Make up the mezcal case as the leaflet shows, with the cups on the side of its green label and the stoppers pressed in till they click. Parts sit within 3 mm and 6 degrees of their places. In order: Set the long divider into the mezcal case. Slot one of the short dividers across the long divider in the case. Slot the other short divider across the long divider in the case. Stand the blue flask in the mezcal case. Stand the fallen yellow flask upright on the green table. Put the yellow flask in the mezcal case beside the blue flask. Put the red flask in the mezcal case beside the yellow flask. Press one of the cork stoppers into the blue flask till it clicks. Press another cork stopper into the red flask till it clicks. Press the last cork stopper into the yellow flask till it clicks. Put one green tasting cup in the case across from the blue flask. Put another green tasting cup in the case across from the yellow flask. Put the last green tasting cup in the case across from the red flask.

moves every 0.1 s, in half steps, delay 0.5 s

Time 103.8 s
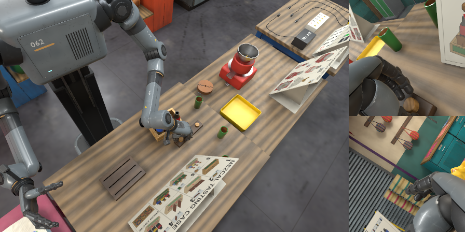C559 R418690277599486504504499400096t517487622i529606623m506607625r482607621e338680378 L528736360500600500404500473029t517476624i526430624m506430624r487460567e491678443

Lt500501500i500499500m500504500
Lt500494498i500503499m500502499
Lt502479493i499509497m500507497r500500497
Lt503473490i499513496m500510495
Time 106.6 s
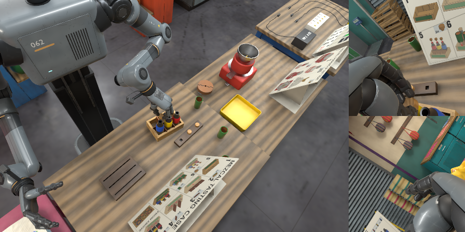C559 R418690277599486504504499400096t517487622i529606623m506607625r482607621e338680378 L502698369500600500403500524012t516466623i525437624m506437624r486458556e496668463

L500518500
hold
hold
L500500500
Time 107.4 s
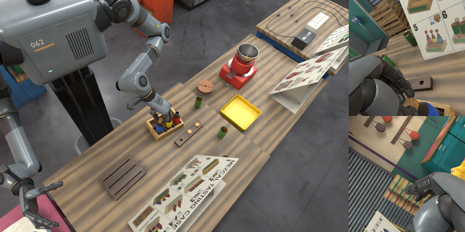C559 R418690277599486504504499400096t517487622i529606623m506607625r482607621e338680378 L501708369500600500403500524012t516466623i525437624m506437624r486458556e495668464

L501516502
L501520502
L501524502
L501528502503502501500
L501530502
L503530501
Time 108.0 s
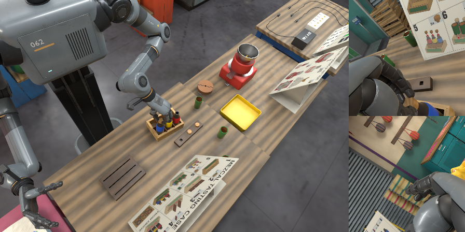C559 R418690277599486504504499400096t517487622i529606623m506607625r482607621e338680378 L501708369500600500403500524012t516466623i525437624m506438624r486458556e495668464

L503530501
hold
L503522503
L502514504
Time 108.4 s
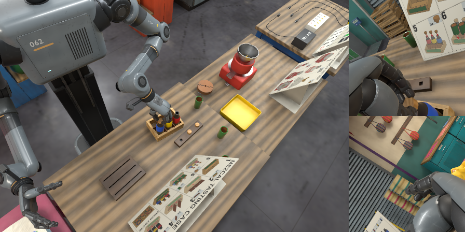C559 R418690277599486504504499400096t517487622i529606623m506607625r482607621e338680378 L501709369501600499403501525012t516467623i525438624m506438624r486458556e494668465

hold
hold
L501514502
hold
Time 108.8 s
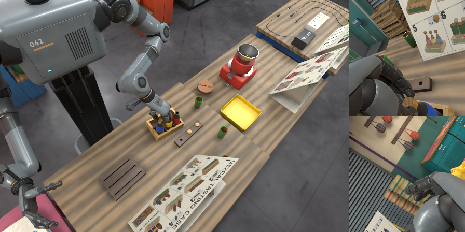C559 R418690277599486504504499400096t517487622i529606623m506607625r482607621e338680378 L501709369501600499403502525012t516467623i525438624m506438624r486458556e494668464

L502502499500500500500
hold
hold
hold
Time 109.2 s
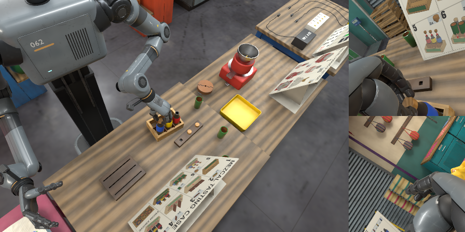C559 R418690277599486504504499400096t517487622i529606623m506607625r482607621e338680378 L501709369501600500403501525012t516467623i525438624m506438624r486458556e494668465

hold
L500500500
hold
hold
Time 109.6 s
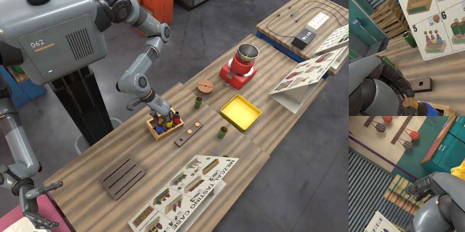C559 R418690277599486504504499400096t517487622i529606623m506607625r482607621e338680378 L502709369501600499403501525012t516467623i525438624m506438624r486458556e494668464

hold
hold
Lt502481493i499510497m500509496
Lt500498500i500501500m500501500
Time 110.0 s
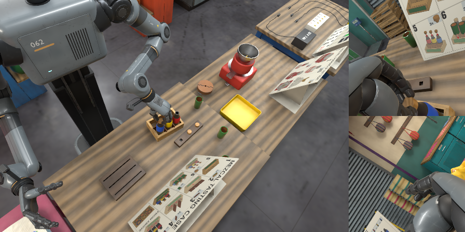C559 R418690277599486504504499400096t517487622i529606623m506607625r482607621e338680378 L501709369501600500403501525013t516467623i525438624m506438624r486458556e494668464

Lt500501500i500499500m500499500
Lt500501500i500498500m500498500
Lt500501500i500498500m500498500
Lt500502500i500498500m500497500
Lt501509500i501492500m500492500r500501503
Lt501510500r500501505
Lt501506500i500496500m500496500r500500506
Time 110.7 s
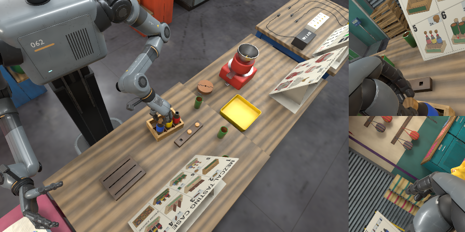C559 R418690277599486504504499400096t517487622i529606623m506607625r482607621e338680378 L501709369501600500403501525016t516469624i525437625m506437625r486458556e494668464

Lm500499500r500501506
Lr500501505
Lr500501504
hold
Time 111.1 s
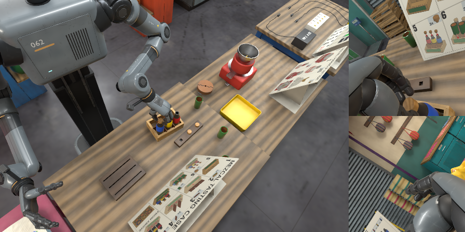C559 R418690277599486504504499400096t517487622i529606623m506607625r482607621e338680378 L501709369501600500403501525027t516475623i526431625m506431624r487458558e494668464

hold
L501488502501500502500
L503476503
L519472503
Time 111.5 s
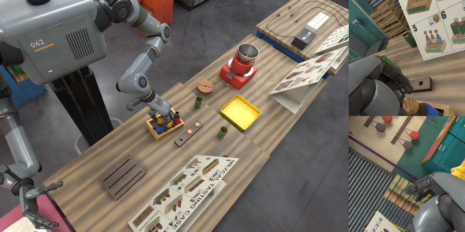C559 R418690277599486504504499400096t517487622i529606623m506607625r482607621e338680378 L501709369501600500403501525033t517478623i526429624m506428624r487459565e494668465

L541474505
L568480509
L593488512e524462523
L604506516e521460526
L604524518e513466523
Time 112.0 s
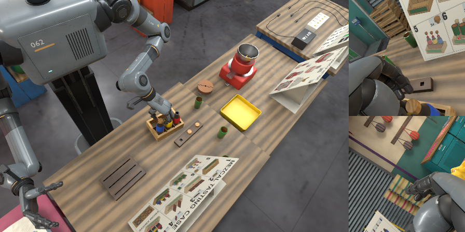C559 R418690277599486504504499400096t517487622i529606623m506607625r482607621e338680378 L502706369500600500403500525033t517478623i526429624m506428624r487459567e494668465

L599542520e506474519
L590556524501500497500e502484514
L578570527e498492512
L568576529499502498500
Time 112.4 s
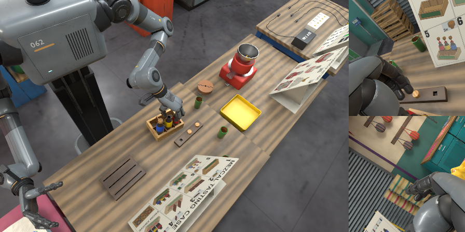C559 R418690277599486504504499400096t517487622i529606623m506607625r482607621e338680378 L515702371500600500403500525033t517478623i526429624m506428624r487459567e498662468

L549566525
L530550520
L513528510
L503510503
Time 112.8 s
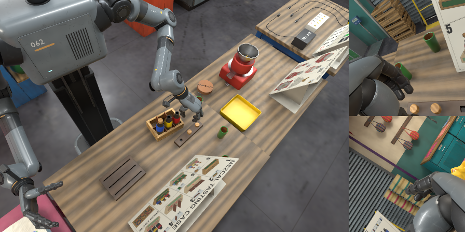C559 R418690277599486504504499400096t517487622i529606623m506607625r482607621e338680378 L537710376500600500403499525033t517478623i526429624m506428624r487459567e500656472

hold
hold
hold
hold
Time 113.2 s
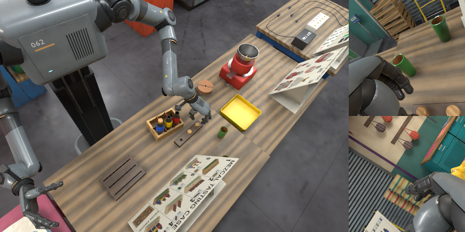C559 R419690277599486504504499400096t517487622i529606623m506607625r482607621e338680378 L548723381500600500403500526033t517478623i526429624m506428624r487459567e499657473

L501520502500498500500
L503538503
L503542501
L503540501
L500534500
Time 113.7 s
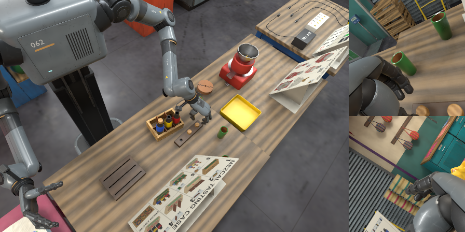C559 R418690277599486504504499400096t517487622i529606623m506607625r482607621e338680378 L549725381500600500403500526033t517478623i526429624m506428624r487459567e499657473

L500524500
L500514500
hold
hold
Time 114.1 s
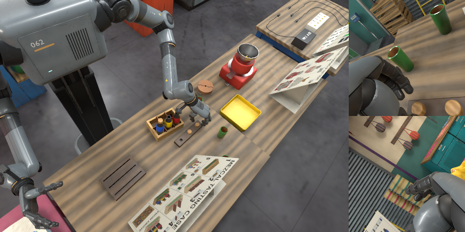C559 R418690277599486504504499400096t517487622i529606623m506607625r482607621e338680378 L549731382500600500403500525033t517478623i526429624m506428624r487459567e498660472

hold
Lt500495500i500504500m500505500
hold
Li500504500m500505500
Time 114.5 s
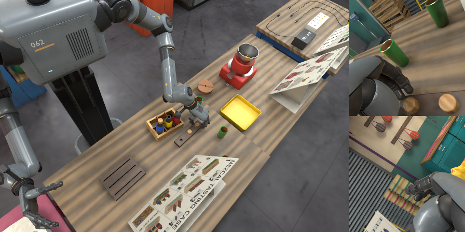C559 R418690277599486504504499400096t517487622i529606623m506607625r482607621e338680378 L550737382500600500403500525033t517478623i526429624m506428624r487459567e496662470

Lt500496500i500504500m500505500
Li500504500m500505500
Lt500496500i500505500m500505500
Lt500496500i500505500m500505500
Lt500501500i500502500m500505500
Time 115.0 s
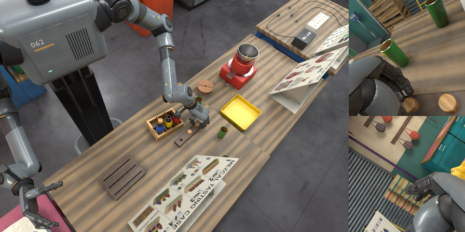C559 R418690277599486504504499400096t517487622i529606623m506607625r482607621e338680378 L550737382500600500403500525026t517474623i525432624m506433624r487459567e496662470

Lt500493498i500503499m500503499
Lt502479493i499509497m500508496r500500497
Lt503468487i499514495m500512493
Lt503475491i499511496m500510494r500500497
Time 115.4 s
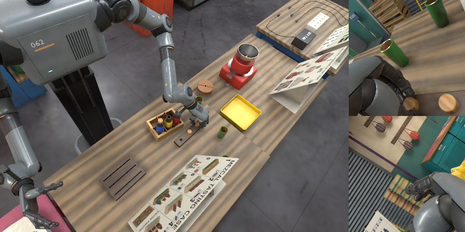C559 R418690277599486504504499400096t517487622i529606623m506607625r482607621e338680378 L550737382500600500403500525017t517471624i525437625m506438625r487459567e496662470

L498488501t503476491i499513495m500512494r500500497
L498468501t503476491i499514495r500500497e513480510
L496448502500498500500t503475490m500513494r500500497
L490434502501492502500t503474490r500500497
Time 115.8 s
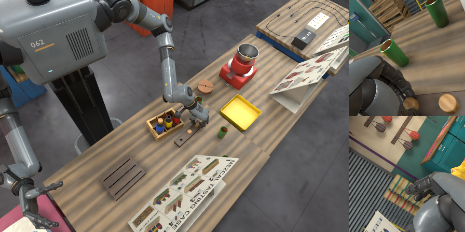C559 R418690277599486504504499400096t517487622i529606623m506607625r482607621e338680378 L550737382500600500403500525014t517469623i525438625m506440625r487459565e496662470

L477424503501486502500t504472489i499515495m500514494
L460416503500484500500t504469487i499517494m500516493r500499497
L445414503500484500500t504467486i499518493m500517492e496490512
L437418504500484500500m500517491e498496505
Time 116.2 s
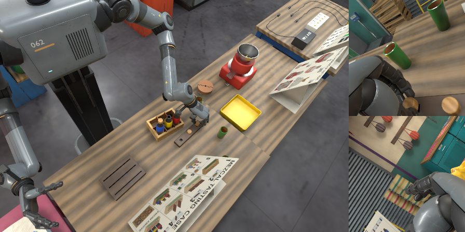C559 R418690277599486504504499400096t517487622i529606623m506607625r482607621e338680378 L549732382501600500403501525013t517469623i525438624m506440624r487459561e497660471

L432428502501482502500r500499499e497506499
L426438500501482502500
L430454498503486501500
L442470500503490501500
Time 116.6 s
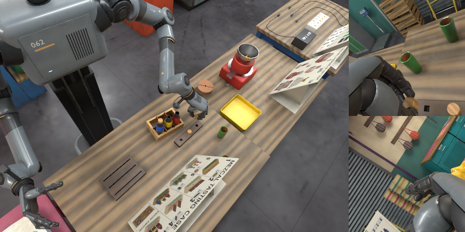C559 R418690277599486504504499400096t517487622i529606623m506607625r482607621e338680378 L543715382500600499401500515013t517468623i525438625m506440625r487459558e498657475

L461484499501494502500
L482494499500496500500
L497500499
hold
